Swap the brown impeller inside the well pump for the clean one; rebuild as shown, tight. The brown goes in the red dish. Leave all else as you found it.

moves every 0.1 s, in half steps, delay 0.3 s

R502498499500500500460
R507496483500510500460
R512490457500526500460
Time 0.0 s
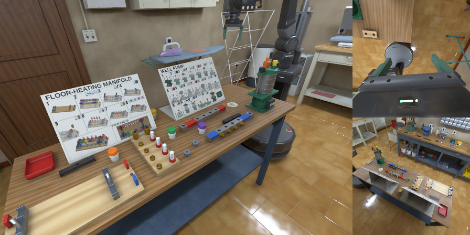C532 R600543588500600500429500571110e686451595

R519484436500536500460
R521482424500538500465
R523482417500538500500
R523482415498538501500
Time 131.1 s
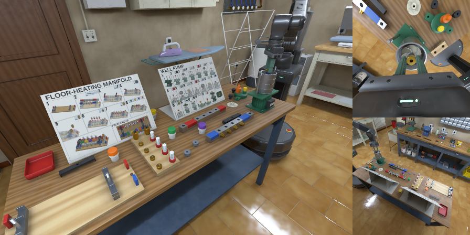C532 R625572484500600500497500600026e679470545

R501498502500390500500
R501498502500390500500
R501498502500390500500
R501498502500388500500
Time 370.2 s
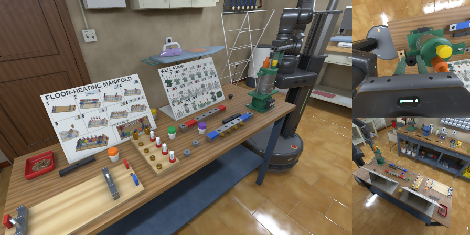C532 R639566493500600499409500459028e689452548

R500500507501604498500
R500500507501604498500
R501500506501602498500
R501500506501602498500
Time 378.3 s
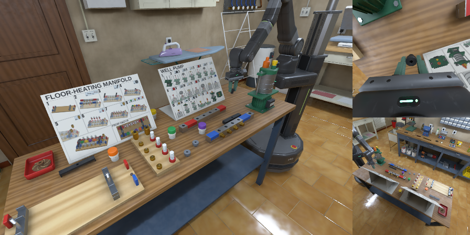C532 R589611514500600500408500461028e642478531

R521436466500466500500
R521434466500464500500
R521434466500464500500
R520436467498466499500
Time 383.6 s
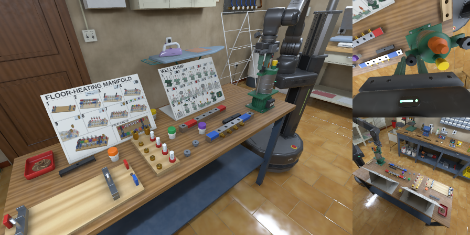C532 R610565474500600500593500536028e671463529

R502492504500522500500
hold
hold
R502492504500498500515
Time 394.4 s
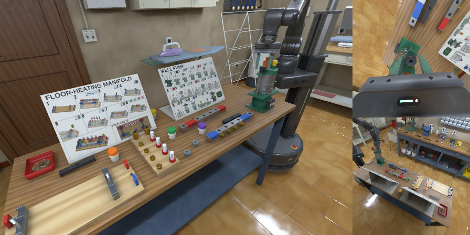C532 R610565474500600500408500539043e671463529

R502498504500390500500
R502498504500388500500
R502498501500388500500
R500498503499390502500
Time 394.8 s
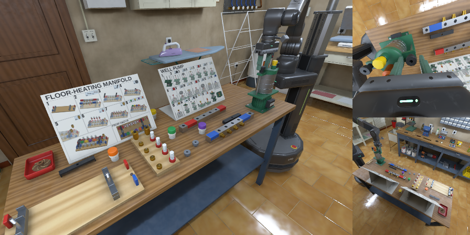C532 R610565474500600500414500449043e671463529

R500500503497390500500
R502498504500390500500
R502498501500390500500
R502498501500390500500
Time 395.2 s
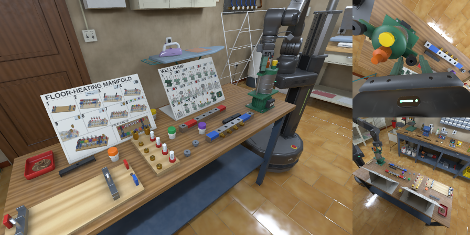C532 R610566474500600500480500402043e671463529

R500498503500414500500
R502498504500458500500
hold
hold
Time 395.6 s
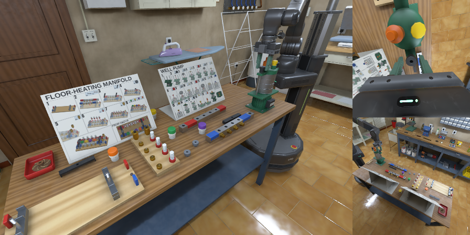C532 R610566474500600500550500414043e671463529

R500498503500500500460
R500498503500500500460
R502498501500500500460
hold
R500498503499500502471
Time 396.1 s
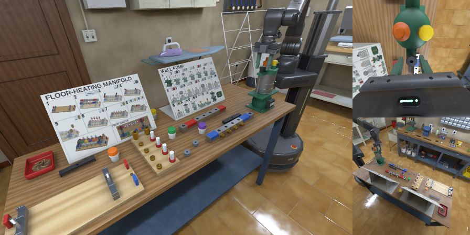C532 R610565474500600500566500425043e671463529

hold
R500498503500526500500
R500498503498570499500
R502498504500600500500
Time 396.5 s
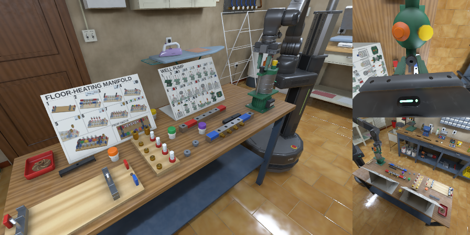C532 R610565474500600500566500425028e671463529

R500498503500610500500
R502498504500610500500
R500498503500610500500
R502498504500610500500
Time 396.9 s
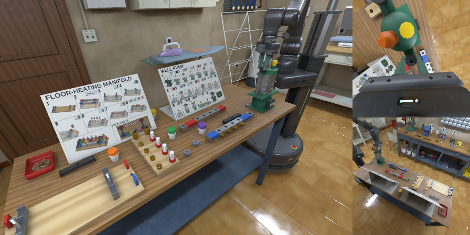C532 R610566474500600500517500401028e671463529

R502498504500612500500
R502498504500612500500
R502498504500610500500
R502498504500610500500
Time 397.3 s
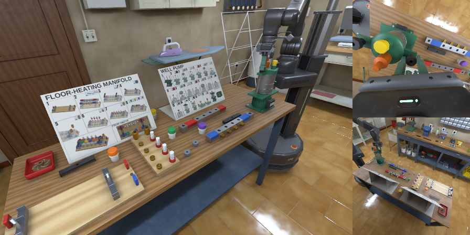C532 R610566474500600500438500421028e671463529

R502498504500610500500
R502498504500610500500
R502498504500612500500
R502498504500612500500
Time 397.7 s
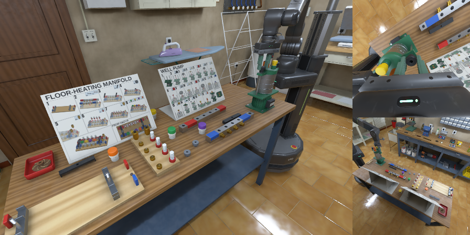C532 R610566474500600500400500493028e671463529

R502498504500610500500
R502498504500610500500
R502498504500610500500
R502498504500610500500
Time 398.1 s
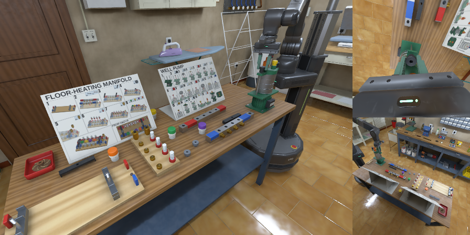C532 R610566474500600500421500561028e671463529

R502498504500612500500
R502498504500612500500
R502498504500610500500
R502498504500610500500
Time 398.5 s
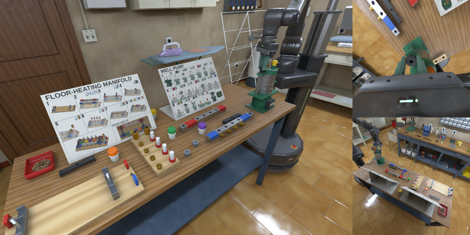C532 R610566474500600500503500600028e671463529

R502498504500610500500
R502498504500610500500
R502498504500612500500
R502498504500612500500
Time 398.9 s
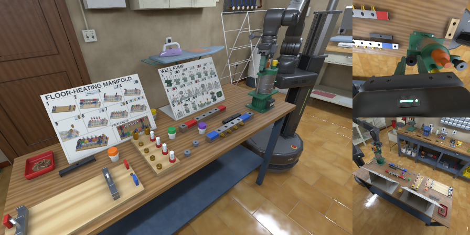C532 R610566474500600500576500565028e671463529

R502498504500610500500
R502498504500586500500
R502498504500542500500
hold
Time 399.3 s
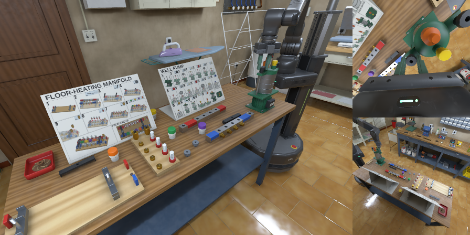C532 R610566474500600500599500487028e671463529

hold
R502498504500500500515
hold
hold
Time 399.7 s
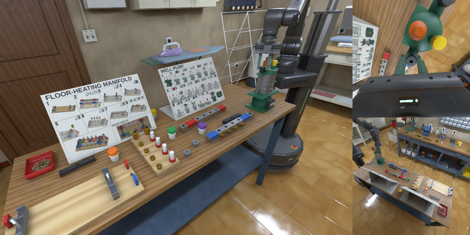C532 R610566474500600500591500459028e671463529

hold
hold
hold
R502500501500490500500
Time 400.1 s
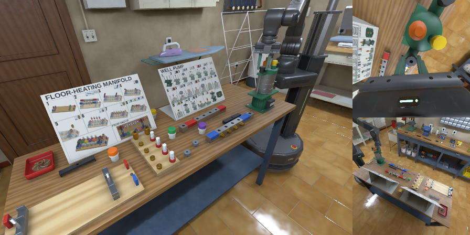C532 R610566474500600500591500459039e671463529

R502500501500452500500
R500498503500412500500
R500498503500394500500
R500498503500390500500
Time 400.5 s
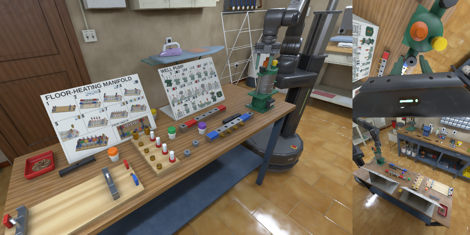C532 R610566474500600500592500462043e671463529

R502498501500388500500
R503498502498390499500
R502498504498390499500
R500498503500390500500
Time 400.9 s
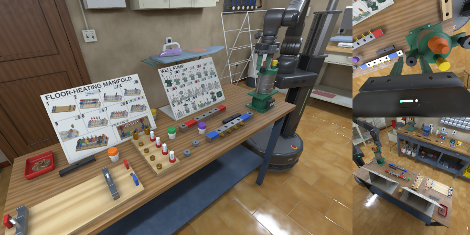C532 R610566474500600500590500543043e671463528

R500498503500390500500
R502498501500388500500
R500498503500388500500
R502498504500390500500
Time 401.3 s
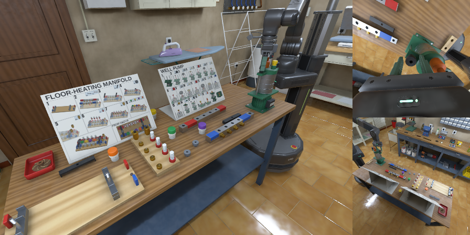C532 R610566474500600500529500596043e671463529

R502498504500390500500
R502498501500390500500
R502498501500390500500
R500498503500390500500
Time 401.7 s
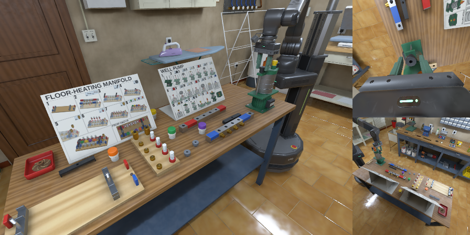C532 R610566474500600500448500586043e671463529

R502498504499388502500
R502498504499388502500
R502498504500390500500
R502498501500390500500
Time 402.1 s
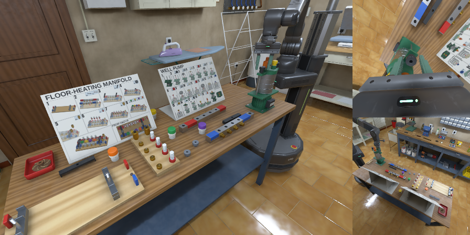C532 R610566474500600500402500519043e671463528

R502498501500390500500
R500498503500390500500
R500498503500390500500
R500498503500390500500
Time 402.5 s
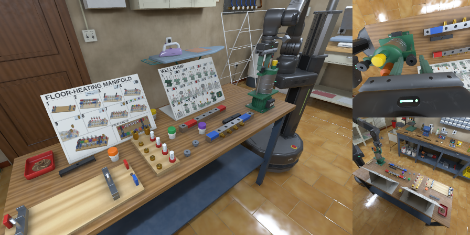C532 R610566474500600500420500440043e671463529

R503498502500388500500
R502498504500388500500
R500498503499390502500
R500498503498398499500
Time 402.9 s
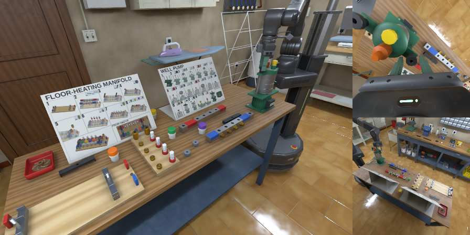C532 R610566474500600500490501400043e671463528

R502498501498436499500
R500500503500476500500
hold
R502498504500500500460
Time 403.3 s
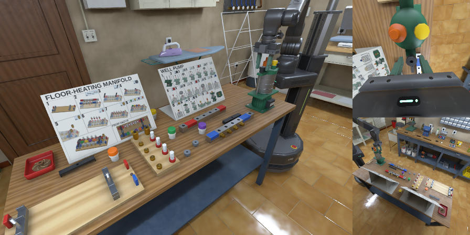C532 R610566474500600500562500422043e671463529

R503498502500502500460
R502498501499502502460
hold
R500498503500500500467
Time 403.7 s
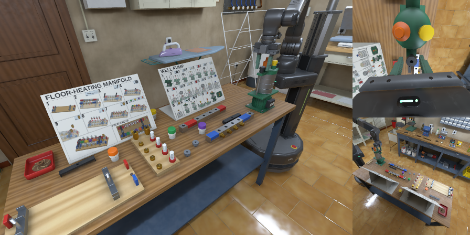C532 R610566474500600500566500425043e671463528

hold
R502498504500508500500
R502498504500546500500
R502498504500588500500
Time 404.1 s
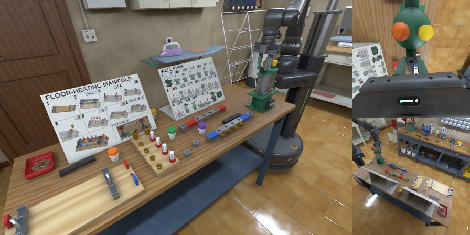C532 R610566474500600500565500424027e671463528

R502498504500606500500
R502498504500610500500
R502498504500610500500
R500498503500610500500
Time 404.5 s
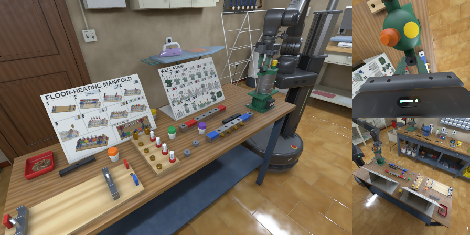C532 R610566474500600500527500404027e671463528

R500498503500612500500
R502498504500612500500
R502498504500610500500
R502498504500610500500
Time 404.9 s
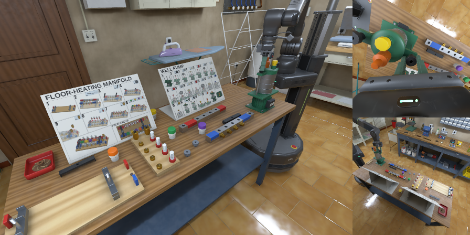C532 R610566474500600500447500415027e671463528

R502498504500612500500
R502498504500612500500
R502498504500610500500
R502498504500610500500
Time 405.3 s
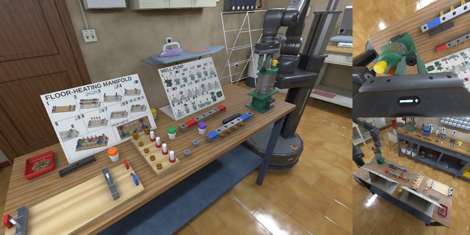C532 R610566474500600500402500483027e671463528

R502498504500610500500
R502498504500610500500
R502498504500612500500
R502498504500612500500
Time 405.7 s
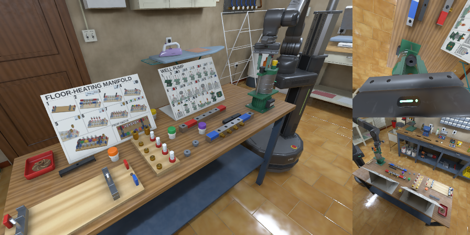C532 R610566474500600500421500561027e671463529

R502498504500610500500
R502498504500610500500
R502498504500610500500
R502498504500610500500
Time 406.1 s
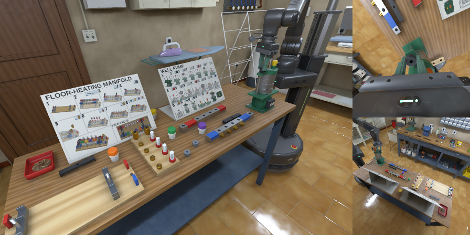C532 R610566474500600500493500600027e671463529

R502498504500612500500
R502498504500612500500
R502498504500610500500
R502498504500610500500
